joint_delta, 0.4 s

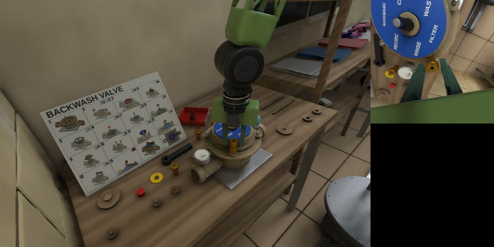R joints -10 54 109 0 17 118, 814 132 137, 0 0 -100, -95 31 0, 36. Torso joints 861. Base. Camera 911 567 529, 7 -82 -57, -99 -1 -11

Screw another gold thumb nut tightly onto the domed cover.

R502486486499527345506 B500500500
